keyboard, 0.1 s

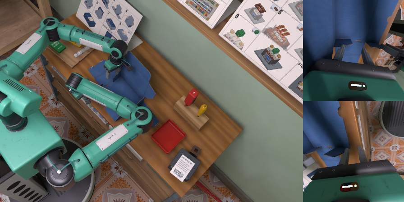R -157 1412 706, 23 95 19, -72 30 -62, 29. L -36 1363 812, -14 98 -12, -75 -18 -64, 54. Base. Camera 1446, 12 89 43, 99 -13 0

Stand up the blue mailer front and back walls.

R> d3 r2 w3 i3 l3
